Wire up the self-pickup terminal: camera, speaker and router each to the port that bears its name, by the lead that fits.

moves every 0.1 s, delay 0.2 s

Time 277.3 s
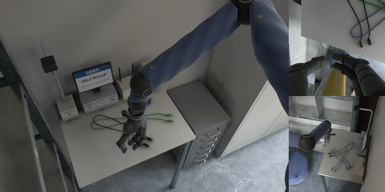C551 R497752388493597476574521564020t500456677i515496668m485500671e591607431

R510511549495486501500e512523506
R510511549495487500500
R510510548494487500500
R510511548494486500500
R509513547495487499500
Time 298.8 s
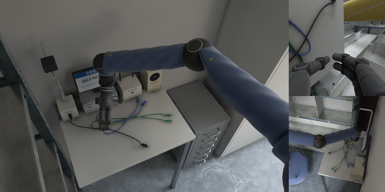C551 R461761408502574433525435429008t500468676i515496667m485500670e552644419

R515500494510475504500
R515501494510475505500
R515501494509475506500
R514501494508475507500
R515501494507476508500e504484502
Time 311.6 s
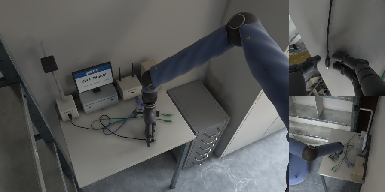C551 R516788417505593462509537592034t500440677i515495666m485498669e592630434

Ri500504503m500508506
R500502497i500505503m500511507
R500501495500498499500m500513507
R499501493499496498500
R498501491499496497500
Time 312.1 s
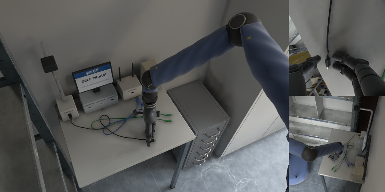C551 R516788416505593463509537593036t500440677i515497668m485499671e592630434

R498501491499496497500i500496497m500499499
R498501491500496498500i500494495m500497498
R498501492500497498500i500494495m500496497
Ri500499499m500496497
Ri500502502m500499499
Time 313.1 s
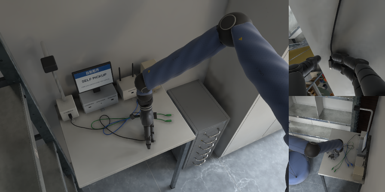C551 R515788413512592462504537593034t500440677i515495667m485499670e584629432

hold
Ri500504502
Ri500504501
hold
Rt500514500i500502500
Rt500525501i500501500
Rt500520503m500501501
Rt500518502i500501501m500502500
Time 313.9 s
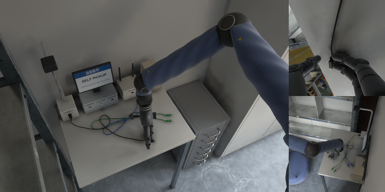C551 R514788413512592463503537593029t500446677i515496667m485499670e583629432

Rt500519500i500501502m500503501
Rt500521498i500502503m500504501
Rt500521497i500502503
Rt500522496i500502502m500502501
Rt500524494i500500499m500499501
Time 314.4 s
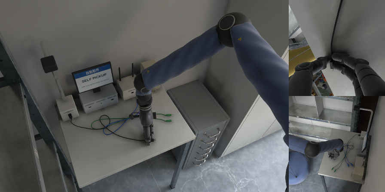C551 R514788413512592462503538593004t500473679i515497668m485502671e583629432

hold
Rt500516495i500497498m500494498
Rt500524490i500496498m500489496
Rt500531486m500486494
Rt500532485m500484493
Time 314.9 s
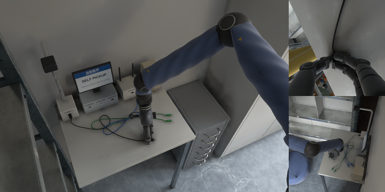C551 R514787412512591461503539592002t500478680i515500669m485504672e583629432

R501500499t500532485m500483492
R501497499t500532484i500493496m500482490
R500492499
R500487499
R500482498
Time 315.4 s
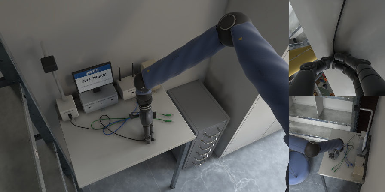C551 R514786413512592462503538592000t500481679i515502670m485504673e583627432

R500481498
R499484499
R499489499
R499494499
hold
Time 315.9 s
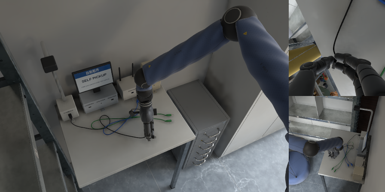C551 R514779413512592463503537593000t500481679i515502670m485505673e586622432

hold
hold
R498496495501507499500
R497494492502514499500
R496493490503519499500
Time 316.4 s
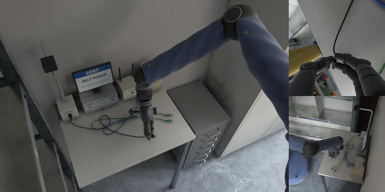C551 R514777412511592463510536593000t500481679i515502670m485505673e587622433

R494493488504523498500
R493493487505525498500
R491493488505526498500
R490493489504526497500
R489493489504526497500
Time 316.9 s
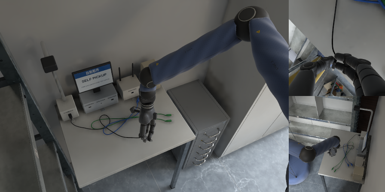C551 R510774407499595468547529583000t500481678i515502670m485505673e599625435

R488494489505526496500e503505501
R488494489505526496500e496503499
R487495490504525495500e493506499
R487495491504525495500
R486496491504525494500
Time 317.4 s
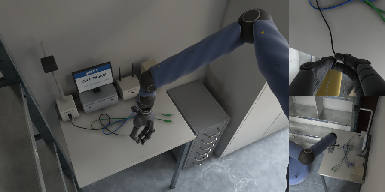C551 R504772402493597478584517552000t500481678i515502670m485505673e600628436

R484495493504526494500
R484496493503525493500
R484496494503525492500
R483497494503525492500
R483498494502525492500e471505493
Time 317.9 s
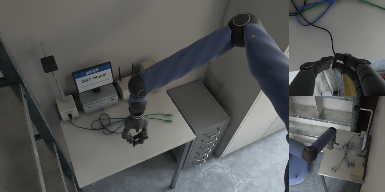C551 R495770399498599487600503507000t500481678i515502670m485505673e589631434

R482497496500525492500
R482497497500525491500
R484498497499525491500
R483498499498525491500
R483498501496525492500
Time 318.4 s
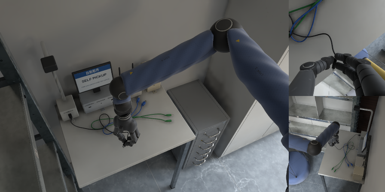C551 R486769397508599486591487460000t500481678i515502670m485505673e575635430

R484498502495524492500
R485499503494524492500e482509493
R484499506493524493500e483502493
R484499510491523493500e487509493
R485499512489523494500e492516495
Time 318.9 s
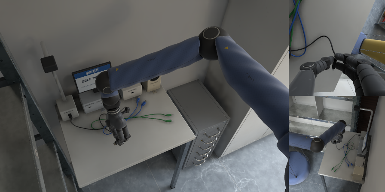C551 R477769399513595470559469426000t500481678i515502670m485505673e566640426

R487501513488523495500e493516497
R487500515488523497500e498514499
R487501515488522498500
R488501514487523499500
R487501514487523500500
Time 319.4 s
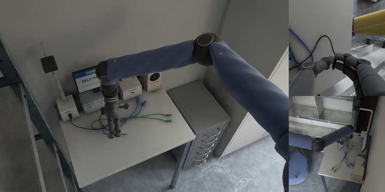C551 R469769407503584446521447418000t500481678i515502670m485505673e565648425

R488501514487523502500
R488501513487523503500
R489502513487523504500
R488502512488524506500
R488502512488524507500
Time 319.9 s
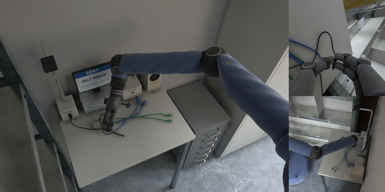C551 R460770416470566431486426435000t500481678i515502670m485505673e578666427

R488502513488524508500
R488502512489524509500
R488502511491524510500
R487501512491524511500
R487501513492524512500
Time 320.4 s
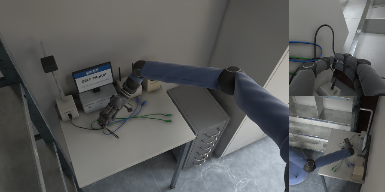C551 R454771422437548439475413458000t500481678i515502670m485505673e603693424

R486503514494524513500
R484505518495521512500
R483506521496518510500
R485507520498513507500
R489506515500507504500
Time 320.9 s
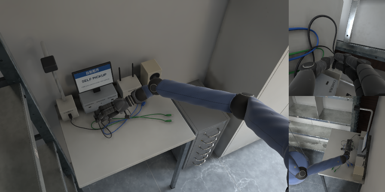C551 R445773433411526464480404478000t500481678i515502670m485505673e616717411

R493502509
hold
hold
hold
hold
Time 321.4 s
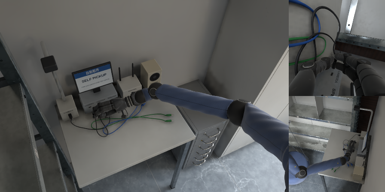C551 R442775438408523469483404480000t500482678i515502670m485505673e614720409

hold
R497500501
R495500504501501500500
R494500505
R495500505502501500500
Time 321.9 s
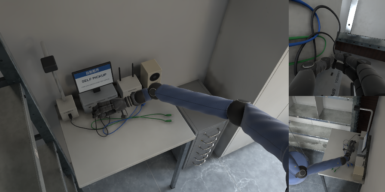C551 R441775440407523470482404480000t500482678i515502670m485505673e613720409

R495500505
R495500505
R496499503501500500500
R497499503
R497499502
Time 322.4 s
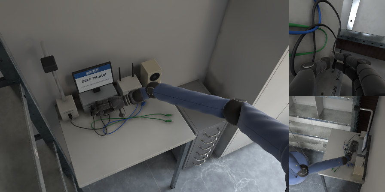C551 R438776443407524471483404478000t500482678i515502670m485505673e609719409

R497499501
R497499501
R498498501
R499499501
R499499502
